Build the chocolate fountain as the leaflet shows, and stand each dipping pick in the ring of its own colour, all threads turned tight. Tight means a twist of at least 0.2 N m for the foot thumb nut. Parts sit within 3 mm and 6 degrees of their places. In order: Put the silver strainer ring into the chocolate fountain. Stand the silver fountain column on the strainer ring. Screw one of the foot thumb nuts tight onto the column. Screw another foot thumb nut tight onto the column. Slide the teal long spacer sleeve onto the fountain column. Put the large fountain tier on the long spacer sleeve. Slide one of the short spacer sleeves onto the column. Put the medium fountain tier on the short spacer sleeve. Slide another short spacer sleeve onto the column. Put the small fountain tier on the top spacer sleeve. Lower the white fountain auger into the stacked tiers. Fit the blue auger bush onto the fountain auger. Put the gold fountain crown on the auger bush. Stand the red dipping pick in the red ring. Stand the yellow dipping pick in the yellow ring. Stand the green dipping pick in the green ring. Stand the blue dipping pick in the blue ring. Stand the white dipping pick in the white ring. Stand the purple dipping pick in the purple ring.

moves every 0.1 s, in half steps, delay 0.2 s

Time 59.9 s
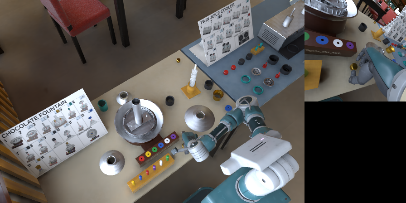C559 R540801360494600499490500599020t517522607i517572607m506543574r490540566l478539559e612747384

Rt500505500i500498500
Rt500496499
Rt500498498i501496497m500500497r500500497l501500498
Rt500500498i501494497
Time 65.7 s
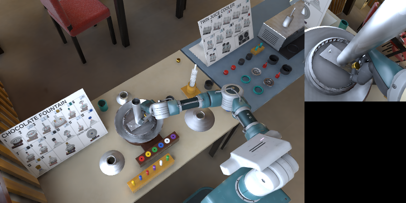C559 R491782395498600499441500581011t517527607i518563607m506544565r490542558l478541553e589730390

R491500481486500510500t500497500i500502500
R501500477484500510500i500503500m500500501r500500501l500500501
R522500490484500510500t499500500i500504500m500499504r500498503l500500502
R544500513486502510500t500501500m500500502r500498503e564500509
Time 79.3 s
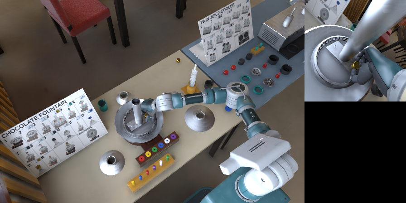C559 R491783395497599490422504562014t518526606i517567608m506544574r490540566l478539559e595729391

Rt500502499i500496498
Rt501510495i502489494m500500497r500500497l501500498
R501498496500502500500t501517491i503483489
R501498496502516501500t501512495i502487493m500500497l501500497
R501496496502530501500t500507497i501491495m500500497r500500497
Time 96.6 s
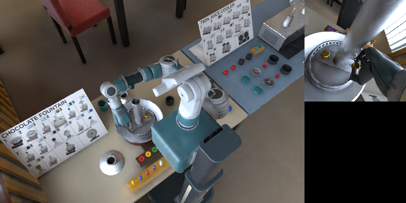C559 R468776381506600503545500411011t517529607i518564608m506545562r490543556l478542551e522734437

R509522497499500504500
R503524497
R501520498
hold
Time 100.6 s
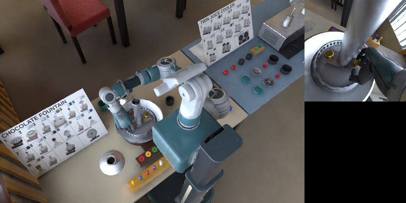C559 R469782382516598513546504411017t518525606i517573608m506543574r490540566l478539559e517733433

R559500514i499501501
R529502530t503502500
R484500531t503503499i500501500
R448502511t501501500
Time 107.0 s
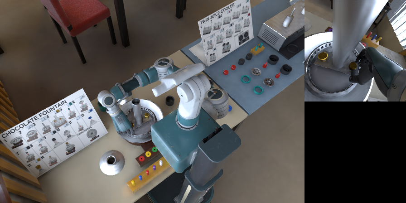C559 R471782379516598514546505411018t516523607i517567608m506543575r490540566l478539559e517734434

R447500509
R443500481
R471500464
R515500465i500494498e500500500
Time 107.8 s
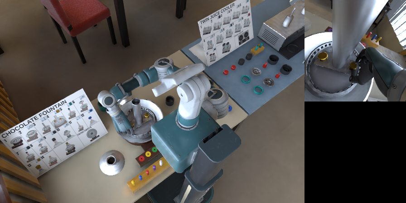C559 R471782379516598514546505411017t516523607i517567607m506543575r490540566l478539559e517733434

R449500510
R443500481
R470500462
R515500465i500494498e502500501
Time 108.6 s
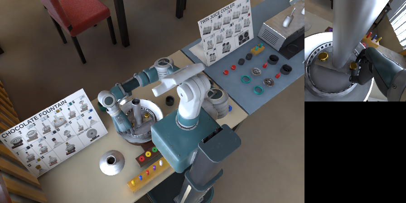C559 R471782379516598514546505411017t516523607i517567607m506543575r490540566l478539559e517733434

R449500510
R443500481
R472500462
R513500464i500494498
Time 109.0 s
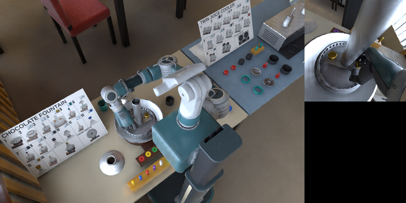C559 R472782384517598513546504411017t517526606i518572608m506543575r490540566l478539559e519733435

R552500487i500498500e533502523
R559500514
R530500532t502502500i500501501
R487500529
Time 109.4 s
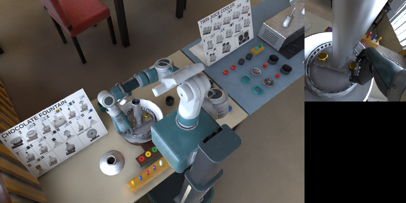C559 R471782379516598514546505411017t515523607i517567607m506543575r490540566l478539559e517734434

R449500510i500501500
R443502481
R470502462
R513500464i500494498
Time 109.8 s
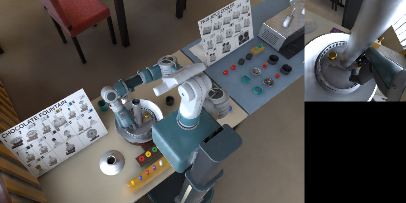C559 R472782384517598513546504411017t517525607i518571608m506543575r490540566l478539559e519733435

R552498489499494502500e531502522
R560500516496486505500i499501501e543498532
R526500533494480505500
R482500530496480505500t501503499
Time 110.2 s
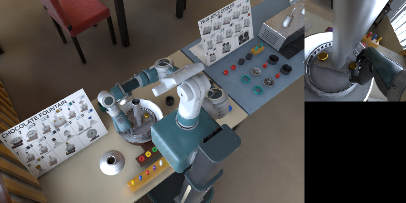C559 R471782379516598514547505412017t516523607i517567607m506543575r490540566l478539559e517734434

R448500501497480503500i500501500
R446500471497480503500
R476500455496482505500
R517500463497482503500i499495498
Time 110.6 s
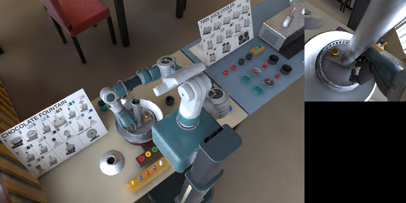C559 R471782384512599512561503421017t517525606i519572609m506543575r490540566l478539559e515733432

R552500499497480503500e532500524
R554498529494480505500i500499500e539480537
R520504523495480503500e507470517
R484506499493480502500t506504499e478478491
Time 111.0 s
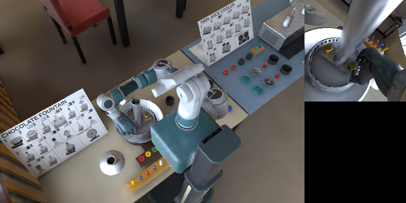C559 R471782378506599511570503428018t512523607i517569607m506543575r490540566l478539559e515733432

R471504487498486501500t502501499e470492481
hold
Rt499500500
R500498500
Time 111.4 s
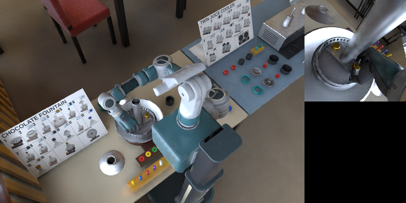C559 R471783380504600508578502438015t518525606i517568608m506543575r490540566l478539559e514729433

Rt499502500i500497500
R498498499499498502500t500505500i501495500
R500500500501498502500
Ri501495500
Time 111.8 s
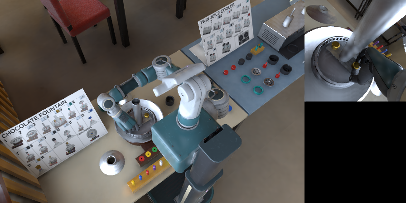C559 R471783380503600508579502438015t517526606i517568608m506543575r490540566l478539559e514729432

Rt500501499i501496498m500500499
Rt501509495i502489494m500500497r500500498l501500498
R500500500500502500500t502517491i504482489r500500497
R498498499500516500500t502519491i504481489m500500497l501501497
R498498499500530500500t502521490i504479488m500500497r500500497
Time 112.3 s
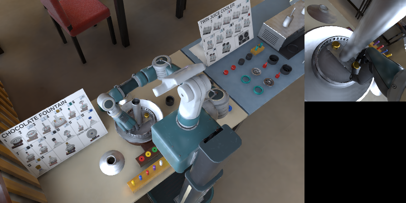C559 R471783380502600509579504439010t518529606i518564608m506543573r490540566l479539559e514729433

R498498499500538500500m500500497r500500497l500500498
R498500499499540502500t504520490m500500497l500500498
R498500499499540502500t505520490m500500497r500500497l500500498
R498500501500540500500
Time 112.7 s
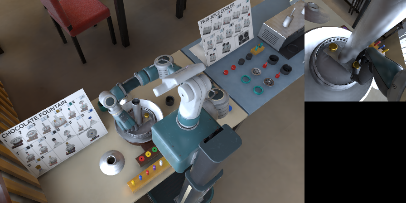C559 R471783380504600508568503427008t515530606i519564608m506543569r491540562l479540556e517730434

R498500501500540500500m500500497r499500497l500501498e528502517
R498500501500538500500
R498500499499526502500t507518491i501480488m500500497r500501498l500501498
R496500499501512502500
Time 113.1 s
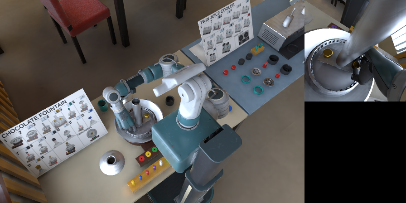C559 R471783381507600506543503410008t513531606i521564608m506543566r490540559l479540553e524732439

hold
Rt509517491i501481488m500502499r499501499l500501499
R499500498500500500500i501481489
Rr499501499
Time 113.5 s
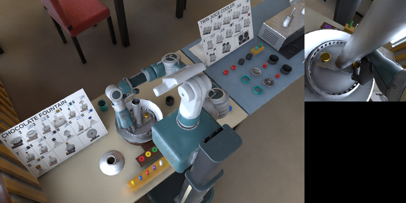C559 R471783381507600506536503407008t513531606i520564608m506543563r491541557l478541552e525732439

Rr500502499
hold
Rt505515493i502484491
Rt502507498i500493497r500499500
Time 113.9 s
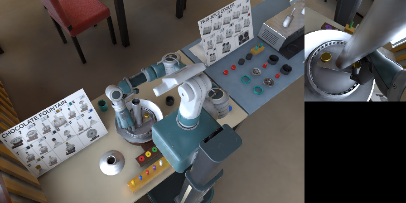C559 R471783381507600505537502407009t516530606i519564608m506545563r490543556l478542551e525732439

Rt500499500i500500501
Ri500501500
Rt500498500i500502500
Rt500497500i500502499
Rt499495500i500505500m500500501r500500501l500500501
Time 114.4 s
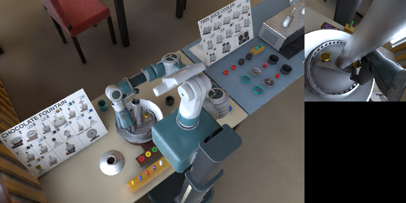C559 R471783381507600506536503407011t517529606i519565609m506545563r490542556l478542551e525732439

Rt500494501i499506499m500499505r500499504l500499501
Rt500496500m500499506l501498505
Ri498502499m500500506r500499507l500499503
Ri499500500m500500506l501498506
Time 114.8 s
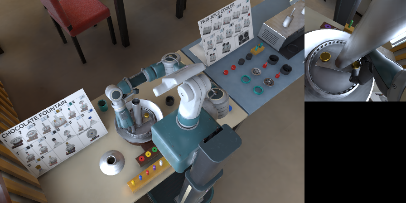C559 R471783381507600506536503407019t516523607i518571608m506545566r490541558l478541552e525732439

R501488498502502501500m500499505r500500504
R499474498m500499504r500500502l501499504
R489458495r500500502
R480452492
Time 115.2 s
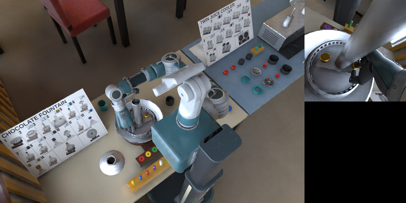C559 R471781381506600506535504406020t516522606i517572608m506544573r490540564l479539558e525732439

R485452493
R499458498
R506472500
hold
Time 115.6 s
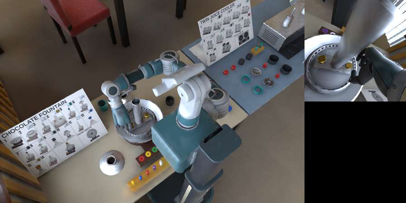C559 R468772380506600506535504406020t516522606i517572608m506543574r490540566l479539559e522728439

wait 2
Rt500499501i499500501
Rt501496507i498506509
R501500498t502485515i498518516
Rt502474516i499528514
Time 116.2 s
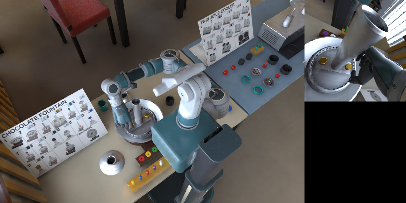C559 R469769380506600506535504406021t516522607i516572609m506543574r490540566l479539559e523726440

Rt499471510i501523507
Ri501512501
Rt497491499i500506499
Rt498497499
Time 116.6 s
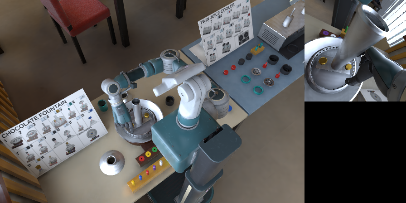C559 R469769380506600506535504406064t517494624i515601625m506543574r490540566l479539559e523726440

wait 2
R491492508501506498500t500509501i500496501
R484482518501512496500t500515502i500491502
R477474533502520492500t500515501i500489501e500476506
R476472545503526490500t500506500i500487500
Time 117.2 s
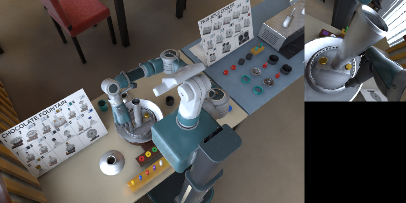C559 R468768381507600506533503406065t515493624i515603624m506543574r490540566l479539559e523725440

R479474554502532488500t500504500i500495500
R483476555502534488500i500495500
R488480555502536486500
R488482553500536485500
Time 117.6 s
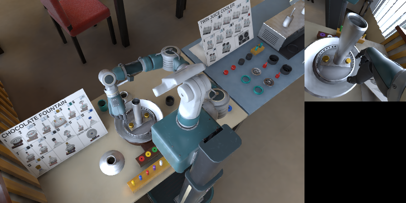C559 R464763391516599505514502401048t515504624i515591625m506544574r490540566l479539559e524721442

R489486551500536485500
R487488550500536487500e516488509
R487490548498536487500e512486508
R488490546498536487500
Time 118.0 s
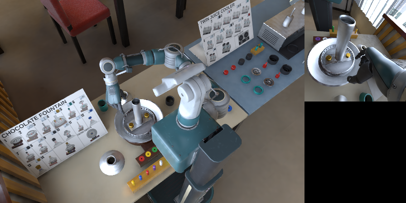C559 R462760401525597500492502400046t515505625i515588625m506543574r490540566l479539559e527720443

R486492546498536487500
R482494545495536488500
R481496542493536488500
R477498541493536488500
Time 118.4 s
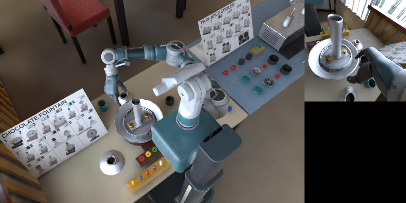C559 R460758411533594491467502406046t515505625i515588625m506543574r490540566l479539559e529717445

R474500538495536490500
R469502534493536489500
R464506529493536489500
R459508523492536491500e478502491
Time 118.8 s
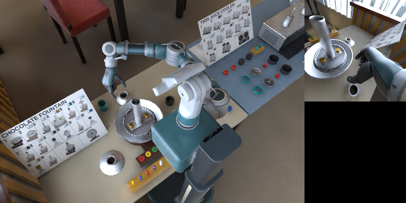C559 R455757420537590477444501417046t515505625i515588625m506543574r490540566l479539559e529718445

R459512517492536491500e482504490
R459514511490536493500e482510490
R457520504490536493500
R456522501489536495500
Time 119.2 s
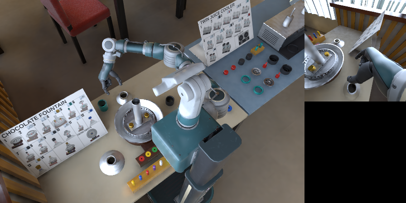C559 R448758425535585461425501434046t515505625i515588625m506543574r490540566l479539559e526719443

R455524497489536495500
R456530493489536495500
R457538489489536497500
R460544486488536498500
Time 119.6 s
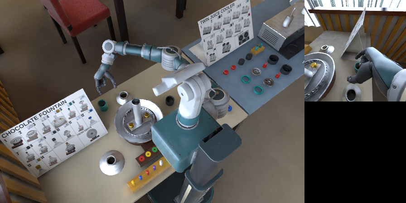C559 R438763425528580446411501455046t515505625i515588625m506543574r490540566l479539559e524723441

R467550486488534498500
R474554488490530499500e506534494
R486550492492522500500
R494538494494516500500
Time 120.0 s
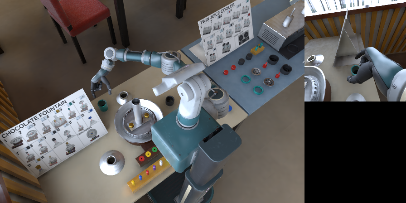C559 R429771423515574434402500478045t515505625i515588625m506544574r490540566l479539559e524730439

R499522498
R501506498
hold
hold
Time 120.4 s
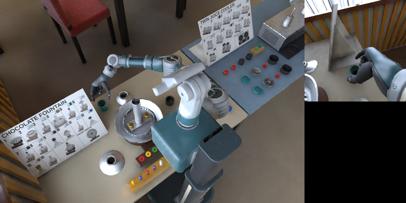C559 R427779422507570429400500490045t515505625i515588625m506544574r490540566l479539559e526735438

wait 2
R498512493
R495526490
R495540490
R497544495502500499500t500502500i500497500
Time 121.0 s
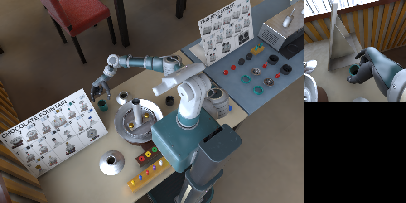C559 R427781421507570429400500490045t515505625i515588625m506544574r490540566l479539559e525736437

R501542496t500507500i500491500
R501532498t500511500i500488500
R501518498t500510500i500488500
Rt500510500i500495500
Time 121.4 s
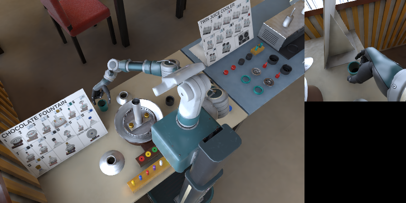C559 R426789421507571430400500490039t515509625i515582625m506544574r490540566l479539559e523740434

R501500498t500498500i500499500
Rt500504499i501493499m500500499r500500499l500500499
Rt501510498i502486497m500500497r500500497l500500497
Rt501516498i502483497l501500497
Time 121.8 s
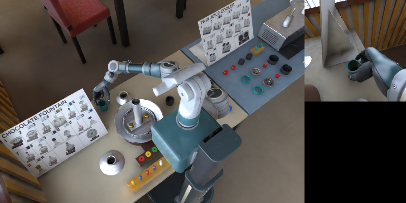C559 R426791421507571430400500490031t515514625i515577625m506543574r490540566l479539559e523740434

Rt501516498m500500497r500500497
Rt500519497i501483497m500500497r500500497l501501498
Rt501518497m500500497l500500498
Rm500500497r500500497l500500498
Rm500500497r500500497l500500498
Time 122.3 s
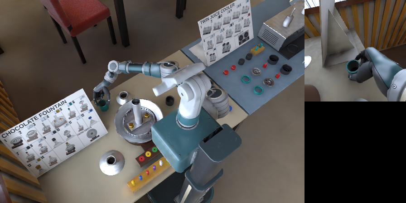C559 R426791421507571430400501490029t515515624i515574625m506544570r490540562l479539556e523740434

R501498496
Rm500500497r500501497l500501498
hold
hold
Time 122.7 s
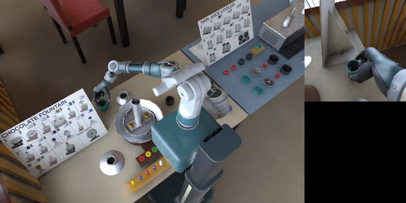C559 R426791421507571430400500490029t515515624i515575625m506544566r490540559l479540553e523740434

R501486496m500501498r499501499l500501499
R501468496
R499442498e507470519
R499424498r500502499l500501499e508460523
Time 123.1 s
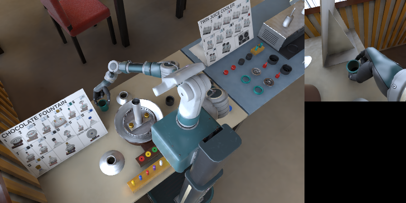C559 R427790421507571430400501490029t515515624i515575625m507544564r490541557l479541552e523740435

R501408498e507454525
R501398498e510452522
R501392498e504448520
R501392498e504448516
